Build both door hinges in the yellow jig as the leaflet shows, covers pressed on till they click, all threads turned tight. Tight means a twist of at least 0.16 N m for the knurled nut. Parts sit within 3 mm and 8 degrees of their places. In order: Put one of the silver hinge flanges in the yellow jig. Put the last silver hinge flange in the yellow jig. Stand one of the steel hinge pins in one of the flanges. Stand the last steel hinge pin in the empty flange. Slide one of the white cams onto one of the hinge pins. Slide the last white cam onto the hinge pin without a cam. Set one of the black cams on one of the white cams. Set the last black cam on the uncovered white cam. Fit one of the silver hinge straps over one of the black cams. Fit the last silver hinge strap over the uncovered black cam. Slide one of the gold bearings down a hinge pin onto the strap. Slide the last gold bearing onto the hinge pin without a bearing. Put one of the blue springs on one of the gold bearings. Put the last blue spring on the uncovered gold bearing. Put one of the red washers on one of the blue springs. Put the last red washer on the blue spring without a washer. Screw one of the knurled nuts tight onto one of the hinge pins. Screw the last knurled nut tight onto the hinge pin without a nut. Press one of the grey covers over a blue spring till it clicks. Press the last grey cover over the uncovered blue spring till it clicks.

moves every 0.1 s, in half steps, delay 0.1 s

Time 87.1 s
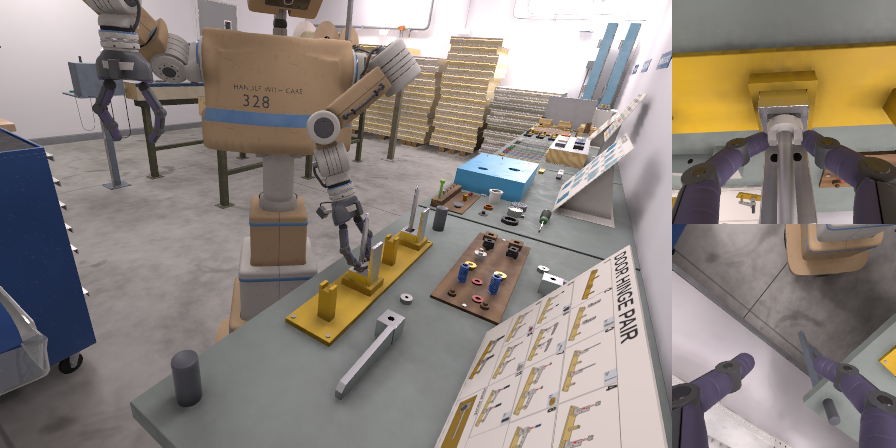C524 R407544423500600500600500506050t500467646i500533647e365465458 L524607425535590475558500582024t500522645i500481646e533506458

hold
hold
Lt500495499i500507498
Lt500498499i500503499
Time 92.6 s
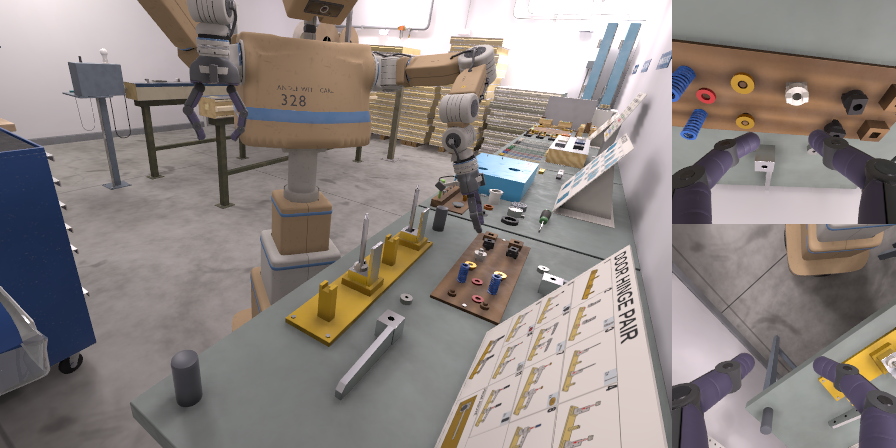C524 R444544439500600500597500524050t500467646i500533647e394465464 L606596466538590482542501591041t500529646i500472646e597501514

hold
hold
hold
hold
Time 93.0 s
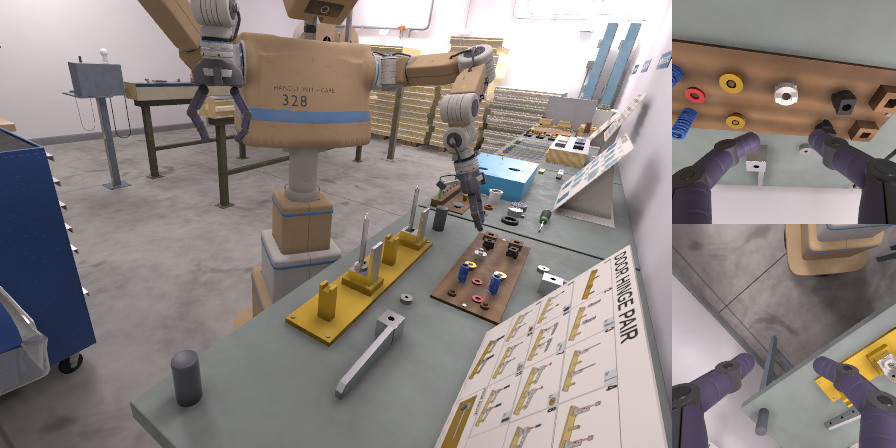C524 R445545438500600500597500525050t500466646i500533647e397466465 L607596467539590482541500591041t500529646i500472646e599501518

hold
hold
hold
hold
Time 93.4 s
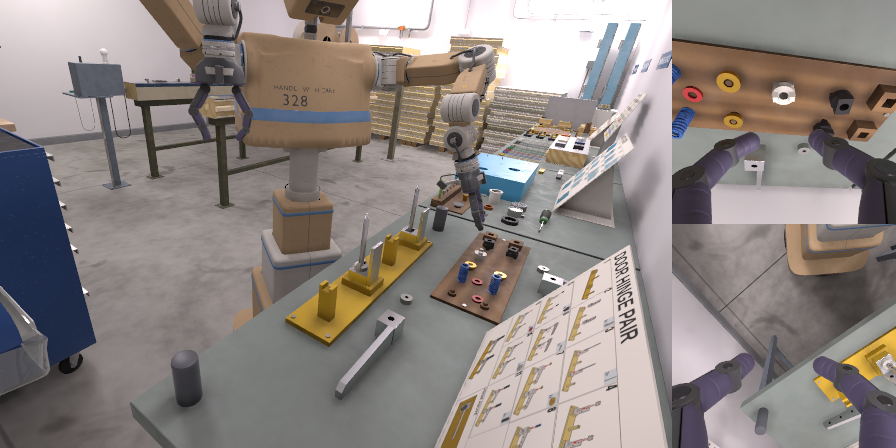C524 R445544439500600500597500525050t500467646i500533647e397465465 L607596467539590482541500591041t500529646i500472646e599501519

hold
L499508503
L501522504e501526496
L503532503e503538497
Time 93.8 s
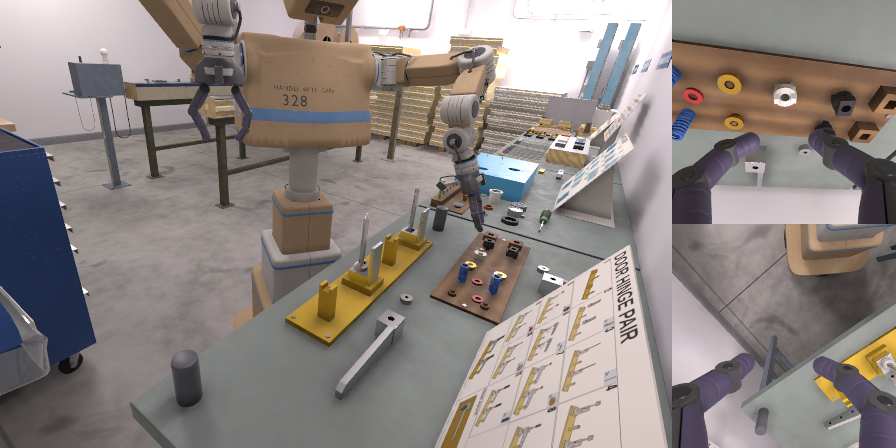C524 R445544439500600500597500525050t500466646i500533647e397465465 L607597467539590482541500591041t500529646i500472646e599502518

L503538503e501538496
L504542501
L508544499500500500500
L510542497
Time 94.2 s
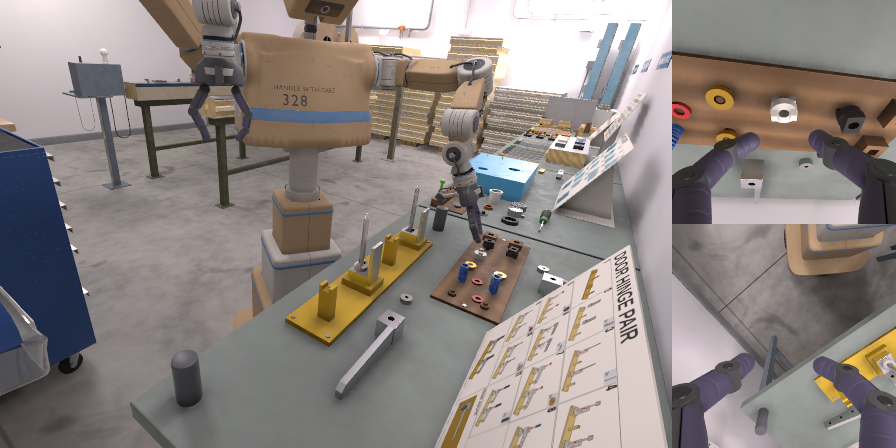C524 R445544439500600500597500525050t500467646i500533647e397465465 L608606467539590483541500591041t500529646i500472646e599509518

L511536496e501544502
L512530498e501540504
L512524498e498526501
L508516498e494512495
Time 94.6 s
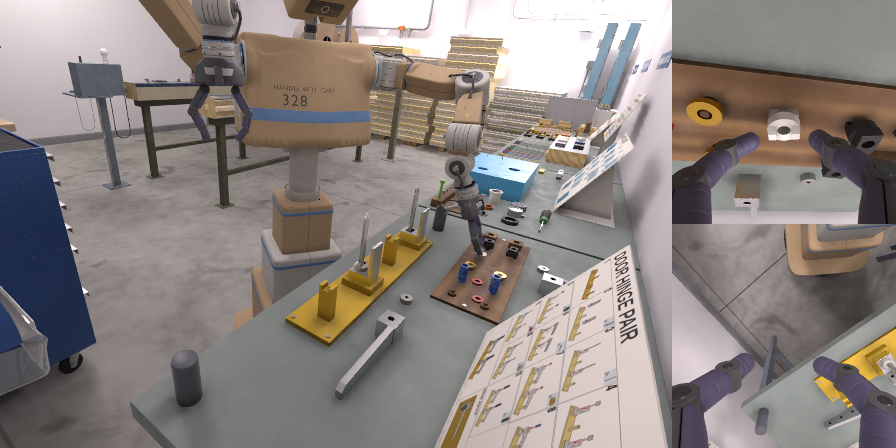C524 R445544439500600500597500525050t500467646i500533647e397465465 L611614466539591483541500591041t500529646i500472646e599517518

L504510499
hold
hold
hold
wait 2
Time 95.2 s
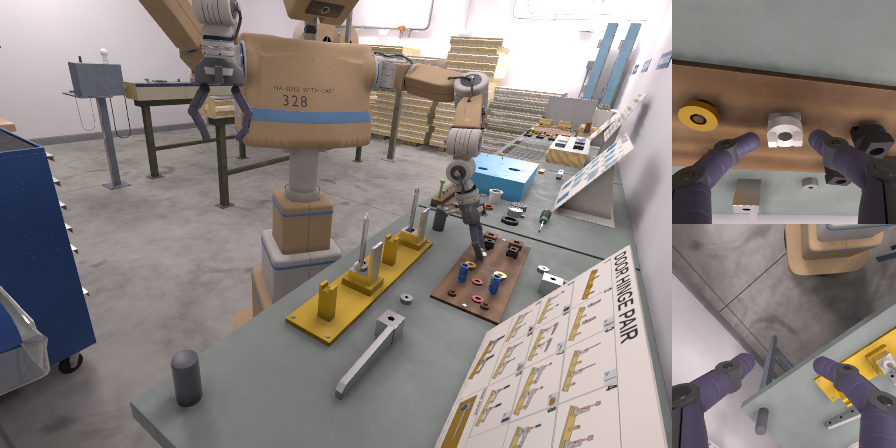C524 R445544439500600500597500525050t500467646i500533647e397466465 L612616465539590483541500591041t500529646i500472646e599518517

L501498504
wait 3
Lt500489500i500511500
hold
Lt500498500i500501500
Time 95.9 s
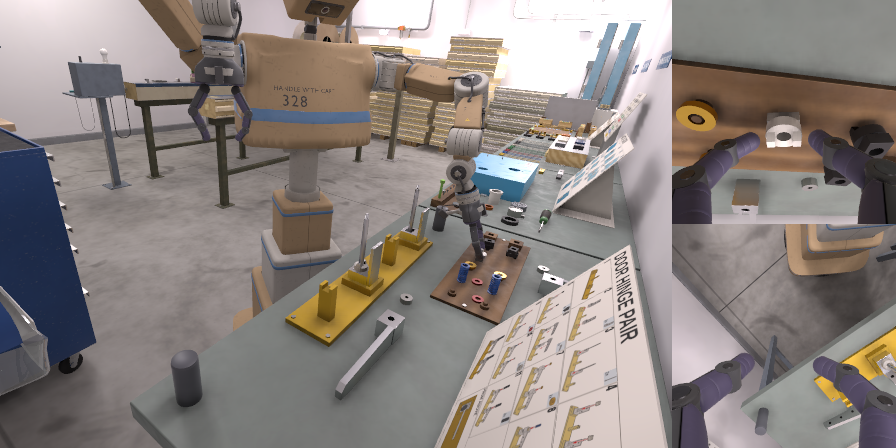C524 R445544439500600500597500525050t500467646i500533647e397466465 L612616465539590483541500591038t500527646i500473646e599518517

Lt500497499i500507498
Lt500491497i500515495
Lt500487496i500520493
L499490503t500488496
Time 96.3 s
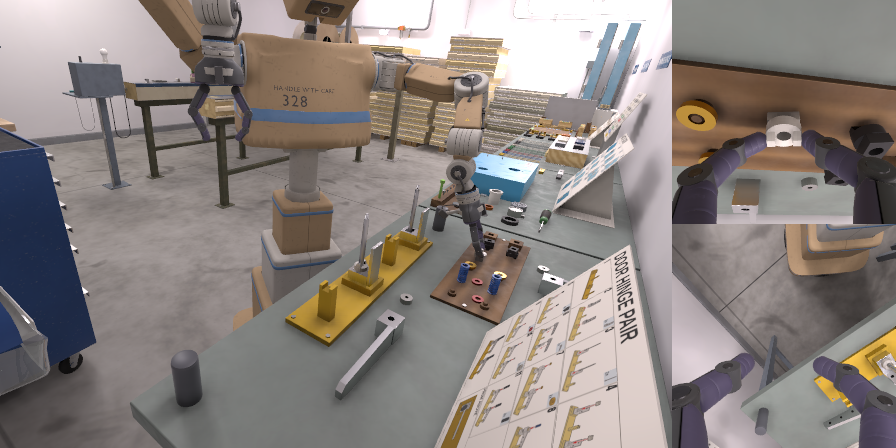C524 R445544439500600500597500525050t500467646i500533647e397466465 L612616465539590483541500591025t500521645i500480646e599518517

L499478503t500490497i500514496
L499464503t500494498i500508498
L497452503
L489444506i500509497
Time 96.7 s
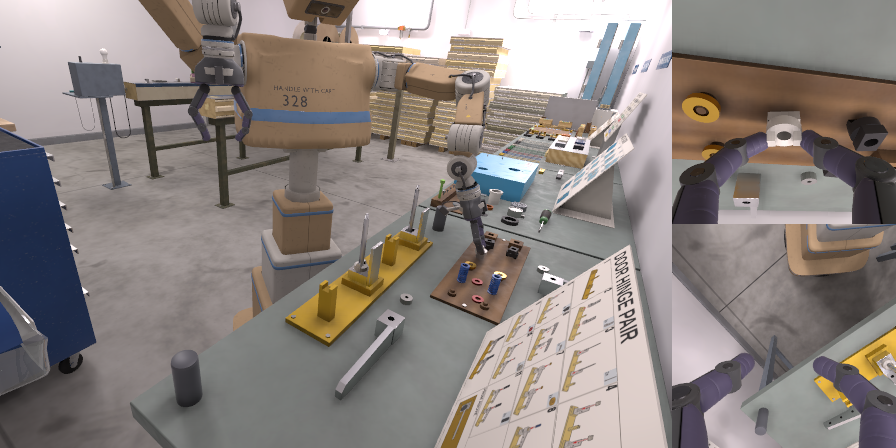C524 R445544439500600500597500525050t500467646i500533647e397466465 L612613465539590482541500591024t500521645i500480646e600516518

L476442512500502500500
L459434517500504500500t500493498i500511497
L444428522500506500500t500492498i500513496
L430418524500510500500t500490497i500515495e482432491
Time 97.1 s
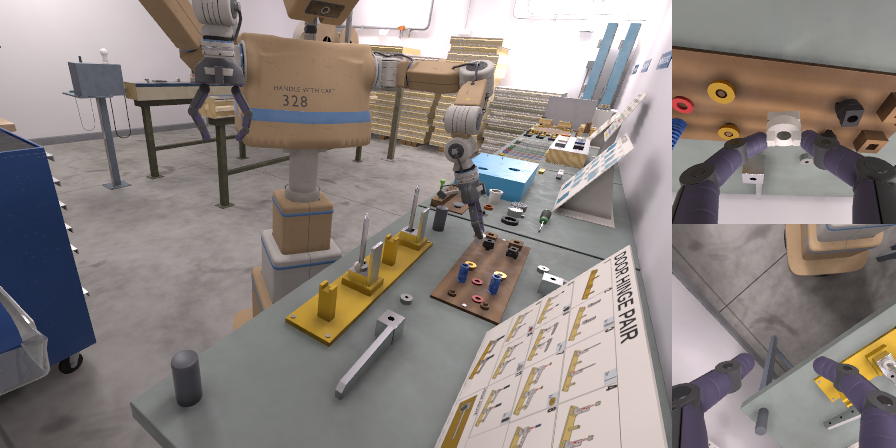C524 R445544439500600500597500525050t500467646i500533647e397466465 L607601467538590481542501591024t500521646i500480646e602509520

L419410528503512501500t500488496i500517494e469404489
L413404530503512501500t500487495i500519493e454394487
L412406532502512499500t500485494i500521491e445396492
L416412533502510499500e441404498
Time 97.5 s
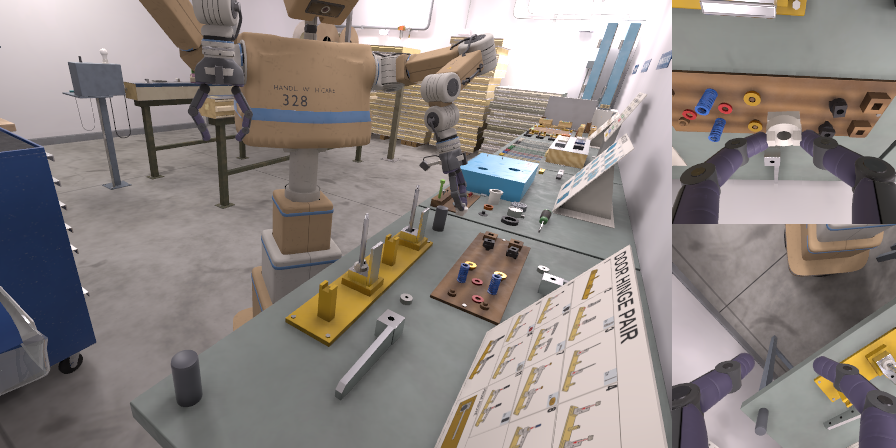C524 R445544439500600500597500525050t500467646i500533647e397465465 L591583472536590478550501587024t500520646i500480646e597491519

L418416532503510501500e437408505
L426428530503508501500t500486495e440422509
L433442528e447442506
L442460523503502501500e458464501
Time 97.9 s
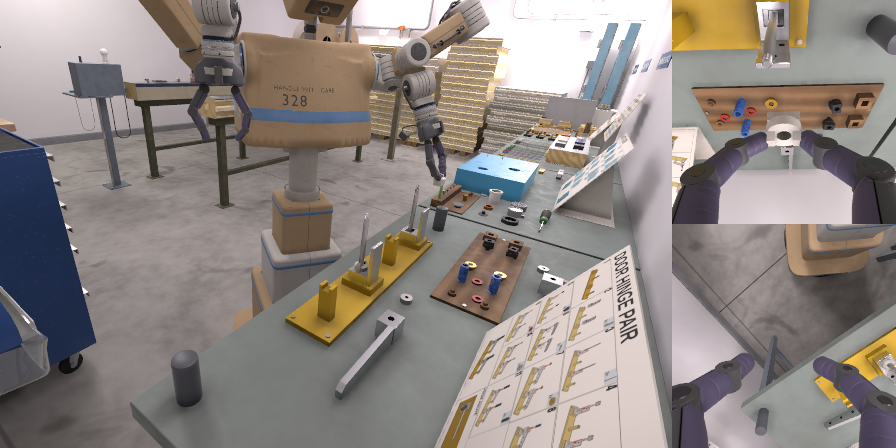C524 R445544439500600500597500525050t500467646i500533647e397465465 L575566478535590475556501583023t500520645i500481646e585472520

L455484516e465480494
L470502512e468490491
L485518507t500491497i500514495e477500488
L495518504t500495498i500508497e488504489
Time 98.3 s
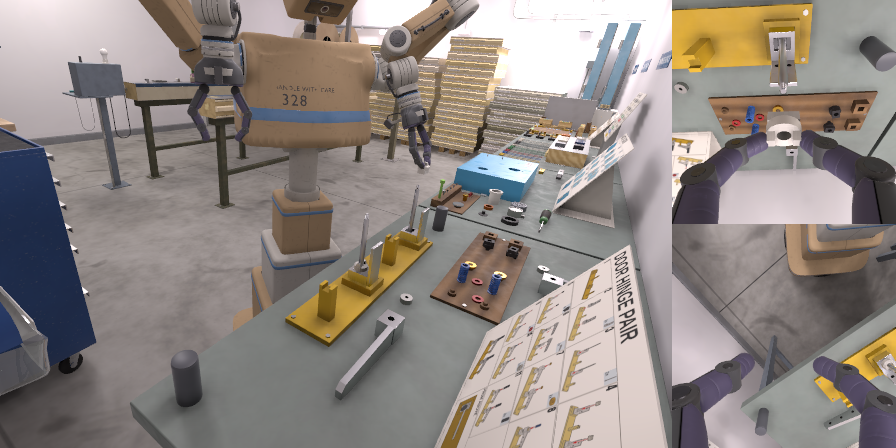C524 R445545439500600500597500525050t500467646i500533647e397465465 L565562482535590475557500582023t500520645i500481646e576466520

L499510504
Lt500494498
hold
hold
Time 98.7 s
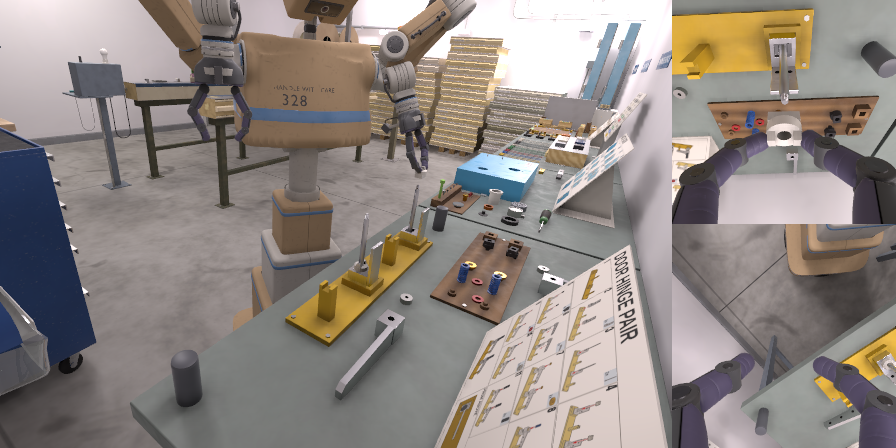C524 R445544439500600500597500525050t500467646i500533647e397465465 L564565482535591476557500582024t500521646i500480646e575466519

hold
hold
L503498501
hold
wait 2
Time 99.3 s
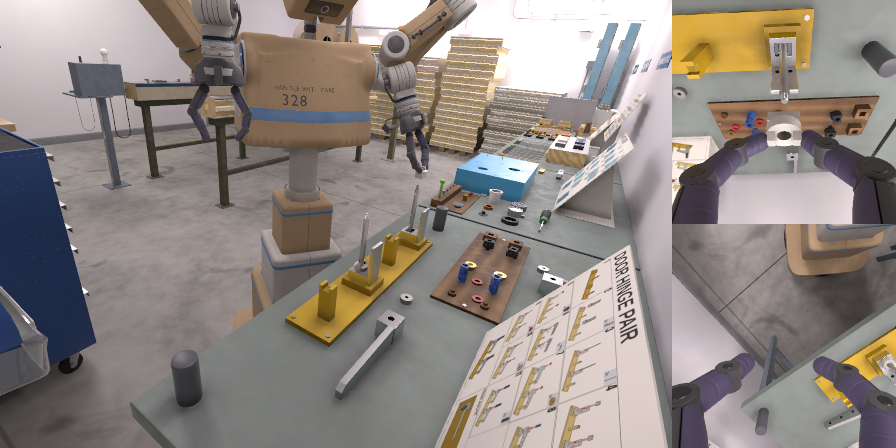C524 R445544439500600500597500525050t500467646i500533647e397465465 L565565482534591476557500582024t500521646i500480646e575466519

L499506504
L498512507500498500500
L498516507
L500518506
L499518504
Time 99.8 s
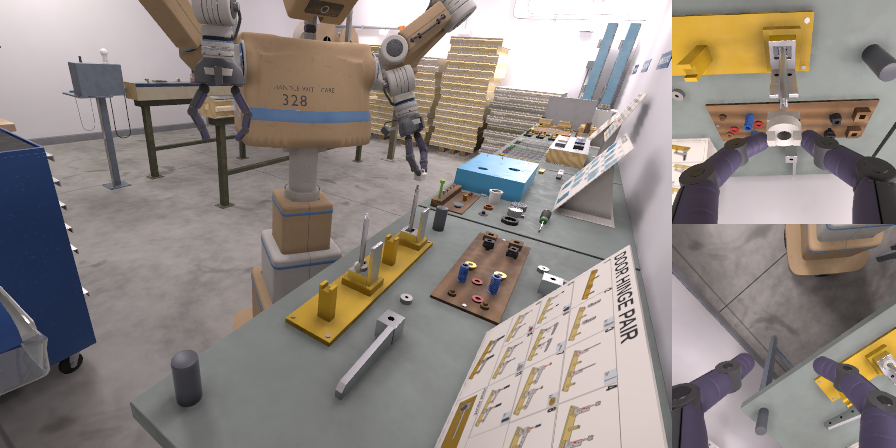C524 R445544439500600500597500525050t500467646i500533647e397465465 L564567482535591476556500583024t500521646i500480646e574468517

L499520504
L501520502
L501522502
L501524504
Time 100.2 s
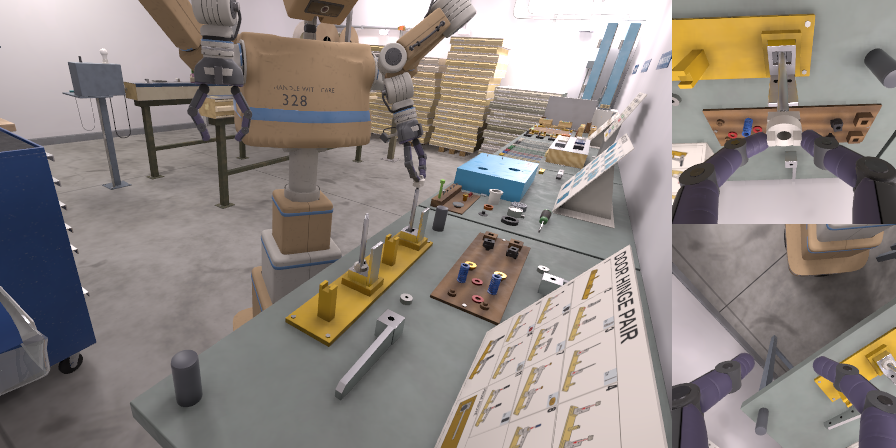C524 R445544439500600500597500525050t500467646i500533647e397465465 L564572482535591476556500583024t500521646i500480646e574471514

L499528504
L499536504
L501544502
L501556502e489544472
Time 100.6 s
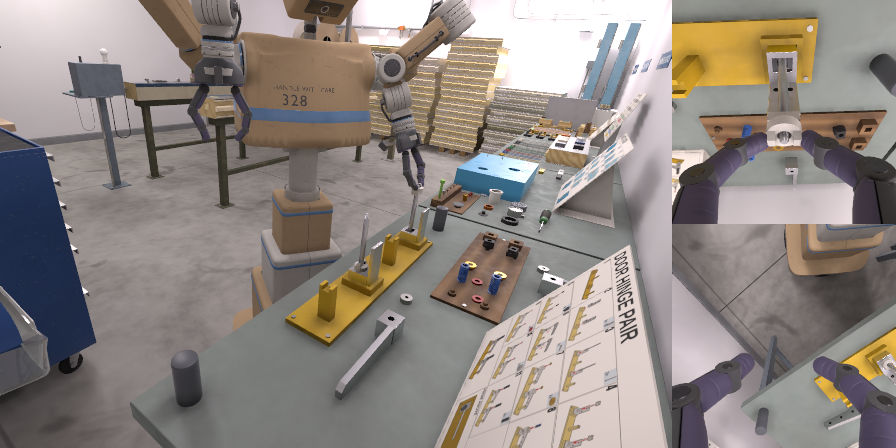C524 R445544439500600500597500525050t500467646i500533647e397465465 L564578483535591476556500583024t500521646i500480646e574476511

L501564502e488554470
L501564502498500501500t500492498i500511497e506570473
L501564504t500490497i500513496e512576477
L501556504t500489496i500515495e505562484
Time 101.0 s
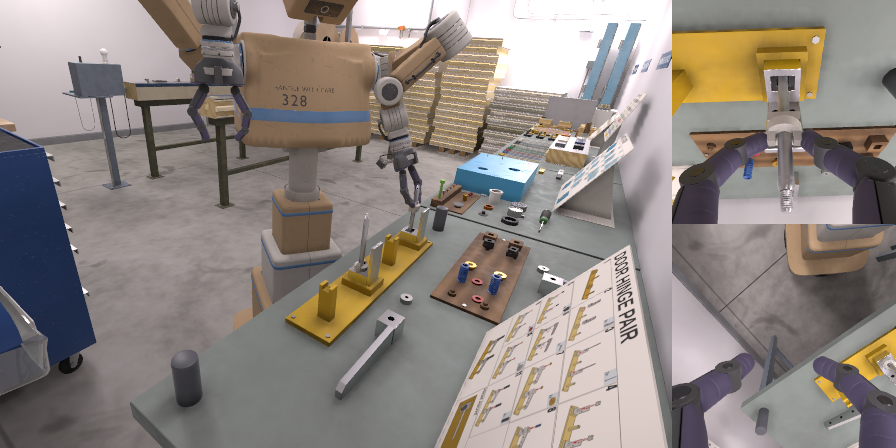C524 R444544439500600500597500525050t500466646i500533647e397465465 L564592482535591476556500583024t500521646i500480646e573487505

L501548504t500488495i500518493
L499534504t500486495i500520492
L499524504t500492497i500514495
L501512502t500495498i500509497
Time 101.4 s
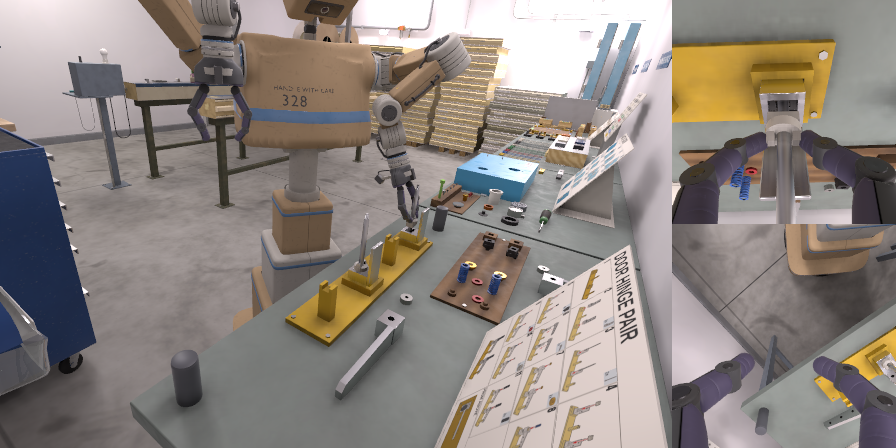C524 R445544439500600500597500525050t500467646i500533647e397465465 L564603483535591476556500583023t500520645i500480646e573499502

L501502502
hold
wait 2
L501500502
L501502502
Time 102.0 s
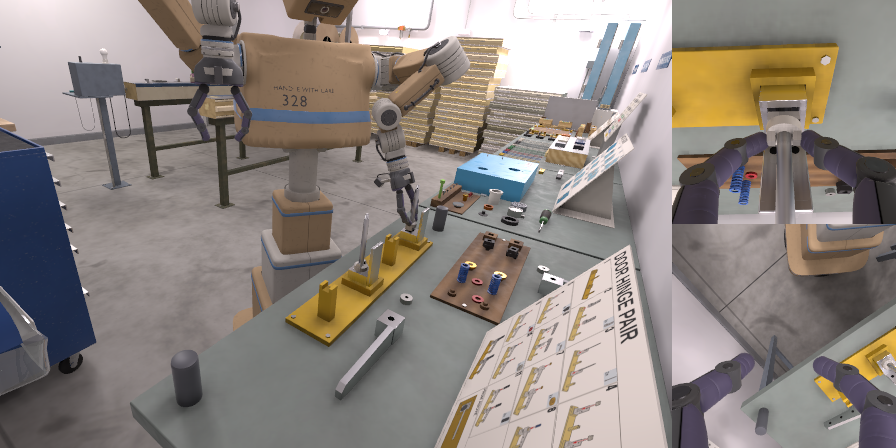C524 R445544439500600500597500525050t500467646i500533647e397466465 L564604482535591476556501583024t500521645i500480646e573499502

L501504502
L501506502e504518499
L501508504e511524501
L501508504e511524501
